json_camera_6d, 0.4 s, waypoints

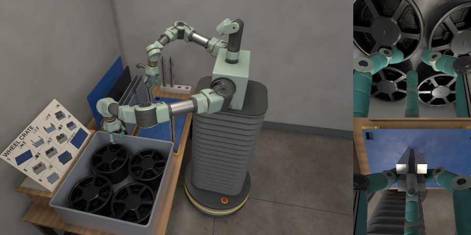R -169 -219 1489, -14 70 70, 66 -46 59, 14, tips 0 -23 145, 18 12 145, -1 0 143. L -339 117 1276, 2 73 68, 90 -31 30, 29, tips 0 23 146, 20 -11 147, -20 -11 147. Base. Camera 1892, -3 -73 -68
{"right": {"position": [-0.169, -0.219, 1.489], "rotation": [-0.737, -0.547, 0.397, 0.661, -0.461, 0.592], "gripper": 0.014, "thumb": [0.000, -0.023, 0.145], "index": [0.018, 0.012, 0.145], "middle": [-0.001, 0.000, 0.143]}, "left": {"position": [-0.339, 0.117, 1.276], "rotation": [-0.432, -0.605, 0.668, 0.901, -0.310, 0.302], "gripper": 0.029, "thumb": [0.000, 0.023, 0.146], "index": [0.020, -0.011, 0.147], "middle": [-0.020, -0.011, 0.147]}, "base": [0.000, 0.000, 0.000]}

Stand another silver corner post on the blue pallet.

{"right": {"position": [-0.214, -0.145, 1.410], "rotation": [-0.735, -0.542, 0.408, 0.666, -0.461, 0.586], "gripper": 0.018, "thumb": [0.000, 0.006, 0.128], "index": [-0.012, -0.016, 0.118], "middle": [0.022, -0.011, 0.122]}, "left": {"position": [-0.339, 0.117, 1.276], "rotation": [-0.433, -0.605, 0.668, 0.901, -0.307, 0.306], "gripper": 0.030, "thumb": [0.000, 0.023, 0.146], "index": [0.020, -0.012, 0.146], "middle": [-0.020, -0.012, 0.146]}, "base": [0.000, 0.000, -0.001]}
